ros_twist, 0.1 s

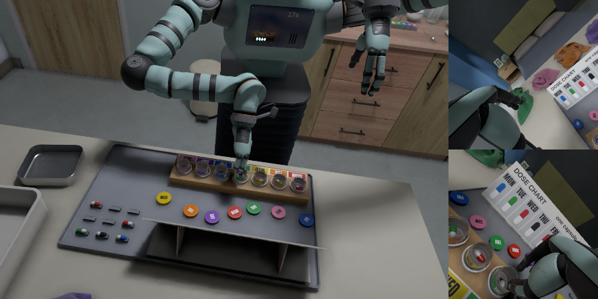R 462 -103 88, 0 0 -100, 99 -15 0, 7, tips 13 25 105, 13 54 106, 5 36 62. L 474 108 391, 0 0 -100, -100 0 0, 81, tips 13 10 103, 18 -89 104, 3 -90 105. Base. Camera 1042 -196 721, -71 5 -70, 0 100 7

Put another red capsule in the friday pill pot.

right_twist: {linear: {x: 0.045, y: -0.160, z: 0.035}, angular: {x: 0.00, y: 0.00, z: 0.00}}
right_gripper: {position: 0.011}
right_thumb: {thumb_x: 0.000, thumb_y: -0.010, thumb_z: 0.000}
right_index: {index_x: 0.000, index_y: 0.019, index_z: 0.000}
right_middle: {middle_x: 0.000, middle_y: 0.000, middle_z: 0.000}
left_twist: {linear: {x: 0.000, y: 0.000, z: 0.000}, angular: {x: 0.00, y: 0.00, z: 0.00}}
left_gripper: {position: 0.081}
left_thumb: {thumb_x: 0.000, thumb_y: 0.000, thumb_z: 0.000}
left_index: {index_x: 0.000, index_y: 0.000, index_z: 0.000}
left_middle: {middle_x: 0.000, middle_y: 0.000, middle_z: 0.000}
cmd_vel: {linear: {x: 0.000, y: 0.000}, angular: {z: 0.00}}
